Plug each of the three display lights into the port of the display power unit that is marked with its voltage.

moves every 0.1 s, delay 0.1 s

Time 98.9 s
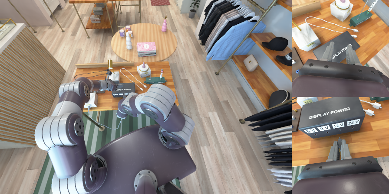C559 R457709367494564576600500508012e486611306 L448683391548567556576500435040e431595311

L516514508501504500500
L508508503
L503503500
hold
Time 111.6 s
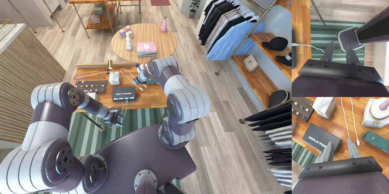C559 R482675392460583539571500570045e517577325 L459685311548587495491500400040e436571291

R539485481501481501500
R540484480501481502500
R540484480501482502500
R536486481501484502500
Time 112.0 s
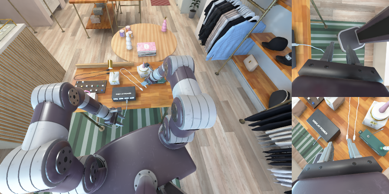C559 R497668385449581529550500587045e529572322 L459685311548587495491500400040e435571291

R530489484501486502500
R523492488501489501500
R517495491500492501500
R509498495500495500500
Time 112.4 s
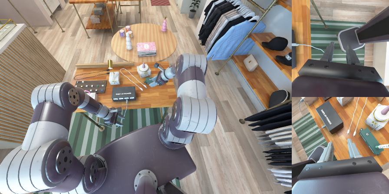C559 R510663379442579520531499595045e536569320 L459685312548587495491500400040e435571291

hold
hold
hold
hold
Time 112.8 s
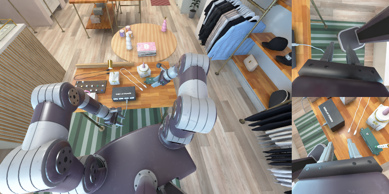C559 R513662378441579517527500596045e538569320 L459685311548587495491500400040e435571291

R500500498
B502499500
B510497499
B521495497
B532492495
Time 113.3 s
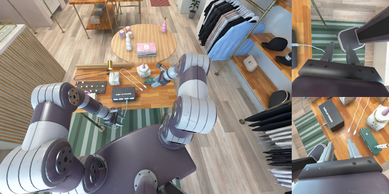C559 R513661378441579517527499596045e537569321 L459684312548588496491500400040e435571292

B542489493
B551486492
B557485491
B561484491
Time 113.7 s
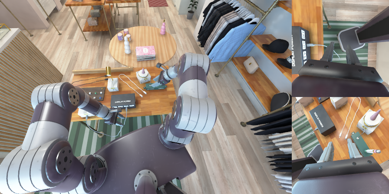C559 R513662378441579517527499596045e538569318 L459685312548587496491500400040e436571288

B565483490
B565482490
B565482490
R500501500 B561483491
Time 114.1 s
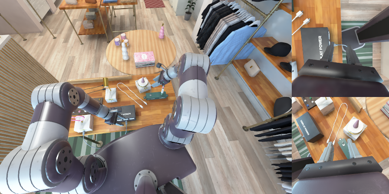C559 R513662378441579517527500596045e538569317 L459685312548587496491500400040e436571287

B555485492
B548487493
B540490494
B530493495
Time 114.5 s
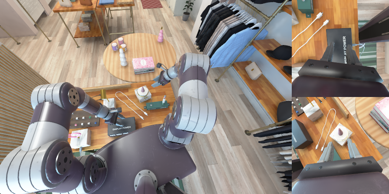C559 R513662377441579517527500596045e538569316 L459685310548587495491499400040e436571287

B519495497
B508498499
hold
hold
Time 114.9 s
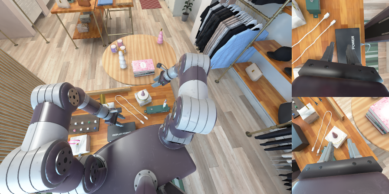C559 R513662376441579517527500596045e538569318 L460685310548587495491499400040e436570289

hold
hold
hold
hold
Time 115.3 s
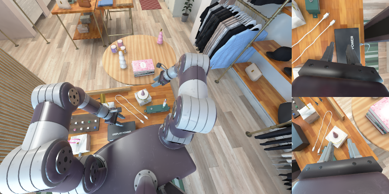C559 R513662378441579517527500596045e538569320 L459685312548587495491500400040e435571291

hold
hold
R498508498500497499460
R497517499500494498460
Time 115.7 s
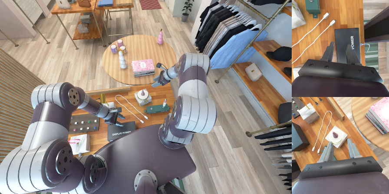C559 R513662378441579517527499596045e538569320 L459685312548588496491500400040e435571291

R496528498501491497460
R496536497502489496485
R498544494502486497500
R501546493501485499500
